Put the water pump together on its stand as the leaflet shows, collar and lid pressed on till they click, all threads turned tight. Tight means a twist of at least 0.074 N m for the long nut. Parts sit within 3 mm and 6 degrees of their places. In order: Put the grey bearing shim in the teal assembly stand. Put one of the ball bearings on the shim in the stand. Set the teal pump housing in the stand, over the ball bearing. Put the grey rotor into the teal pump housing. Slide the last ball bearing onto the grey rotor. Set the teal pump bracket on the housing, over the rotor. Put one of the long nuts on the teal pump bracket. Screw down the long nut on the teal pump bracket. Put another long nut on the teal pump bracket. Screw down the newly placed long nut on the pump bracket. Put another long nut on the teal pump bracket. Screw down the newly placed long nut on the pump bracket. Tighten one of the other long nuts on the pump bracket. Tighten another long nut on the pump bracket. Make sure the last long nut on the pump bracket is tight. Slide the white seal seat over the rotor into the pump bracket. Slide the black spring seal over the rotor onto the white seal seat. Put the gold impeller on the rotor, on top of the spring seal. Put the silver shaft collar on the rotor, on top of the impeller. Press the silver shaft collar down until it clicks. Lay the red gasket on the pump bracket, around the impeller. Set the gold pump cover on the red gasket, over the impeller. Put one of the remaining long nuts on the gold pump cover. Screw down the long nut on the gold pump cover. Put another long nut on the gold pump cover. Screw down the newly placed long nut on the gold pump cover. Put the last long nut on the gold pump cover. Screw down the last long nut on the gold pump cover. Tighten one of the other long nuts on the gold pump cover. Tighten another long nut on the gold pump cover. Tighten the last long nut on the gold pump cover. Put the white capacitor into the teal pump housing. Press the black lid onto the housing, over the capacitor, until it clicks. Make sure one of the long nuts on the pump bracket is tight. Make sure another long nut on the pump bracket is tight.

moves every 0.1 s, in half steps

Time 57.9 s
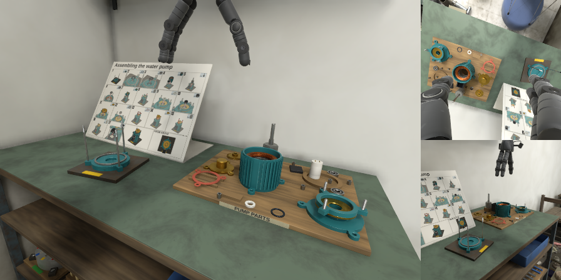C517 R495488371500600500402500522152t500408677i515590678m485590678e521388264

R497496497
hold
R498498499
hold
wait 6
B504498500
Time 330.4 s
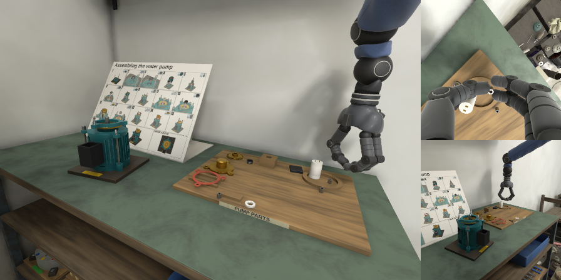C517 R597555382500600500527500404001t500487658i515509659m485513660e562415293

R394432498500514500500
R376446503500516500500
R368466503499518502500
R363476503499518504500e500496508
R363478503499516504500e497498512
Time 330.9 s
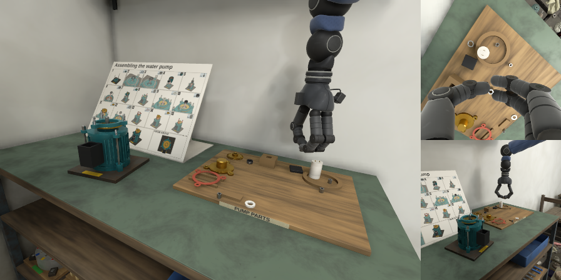C517 R564544383501600500512500401001t500487658i515509659m485513660e565409285

R363478503499516502500e494500519
R362480503499518502500e491504529
R362480503499518502500e489502538
R362480503499518502500
R362480503499518502500
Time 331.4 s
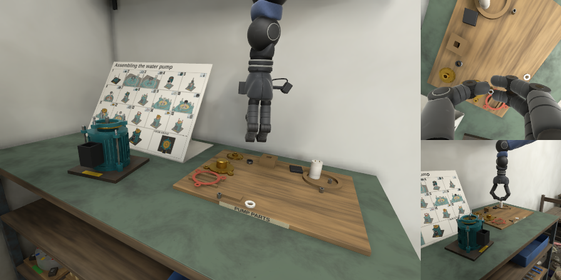C517 R527539384501600501495501400001t500487658i515509659m485513660e563409291

R364482501498518501500
R363482503499518502500e474506561
R363484503499516502500e471504562
R362484503499516502500e464506571
R364484501499518502500e463506570
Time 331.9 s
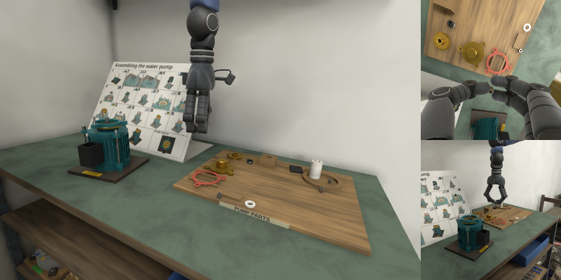C517 R490535385501600500478500402001t500487658i515509659m485513660e556410308

R364484501499518502500e458508573
R364486501499516502500e450510579
R363486503499516502500e441500585
R363486503500518500500
R368488503500518500500e425484590
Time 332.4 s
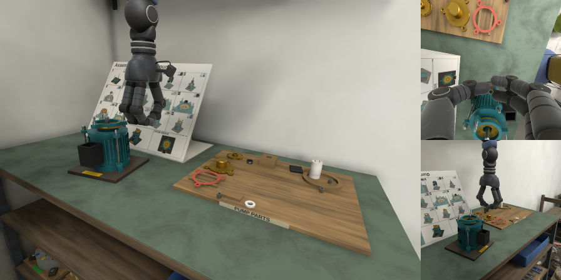C517 R454532387500600500462500407001t500487658i515509659m485513660e541410331

R377494501499516502500e426488582
R408506502499512502500
R442522498
R475514499499502502500
R492504498
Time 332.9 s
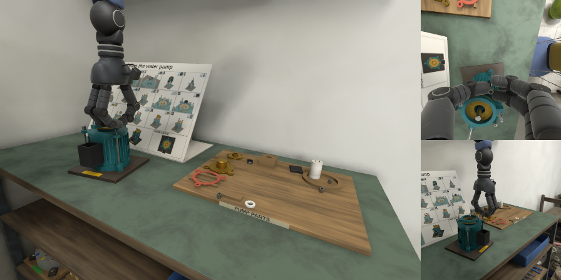C517 R437535387500600499455499410001t500487658i515509659m485513660e527411345

hold
hold
hold
hold
R498498501
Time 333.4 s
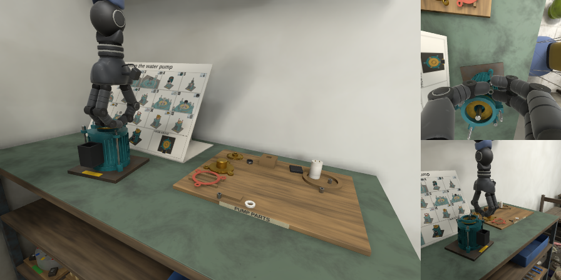C517 R437535387499600499456499410001t500487658i515509659m485513660e527411345

hold
hold
hold
R497504495
R498508493
R499508496
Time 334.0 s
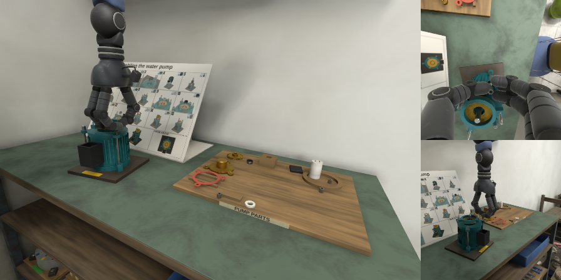C517 R437537387499600500456499410001t500487658i515509659m485513660e527412345

R497504497
hold
R497500495
hold
R501498498
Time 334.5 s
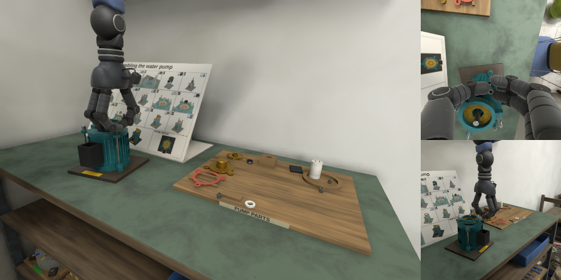C517 R437538386499600499456499410001t500487658i515509659m485513660e527413345

R500498500
R500500500
R498500501
hold
R496500499
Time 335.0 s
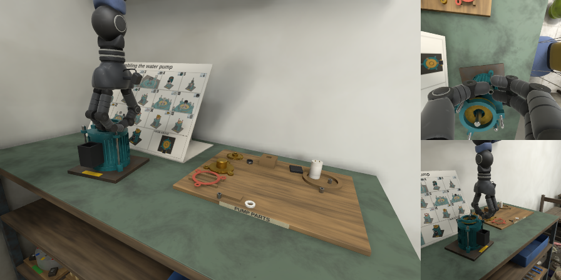C517 R437538387499600499456499410001t500487658i515509659m485513660e527413345

R497504497
R497506497
R497508497
R499506498
R499504498501506498500
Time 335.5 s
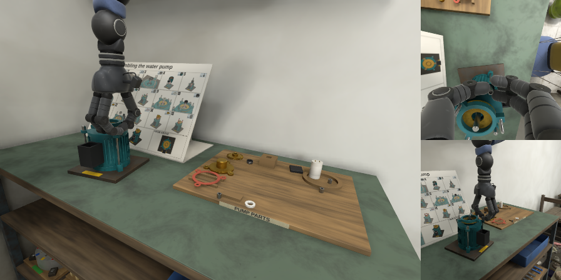C517 R437540387500600499455499411001t500487658i515509659m485512660e527414345

R495500496501536498500
R493498496500568500500e504516495
R493498494500578500500e506514493
R493498494500570500500e504514495
R495498496500542500500
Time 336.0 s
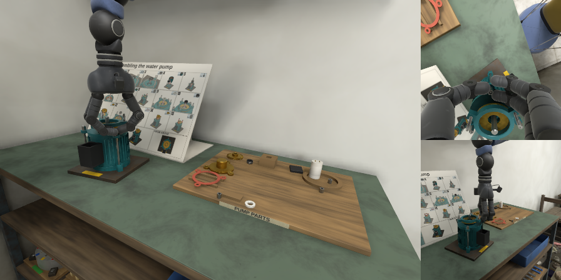C517 R436540386500600499414499449001t500487658i515509659m485512660e527417345

hold
hold
hold
Rt500501500m500498500
R499496498501498498500t500501500m500499500
Rt500498500i500502500m500502500
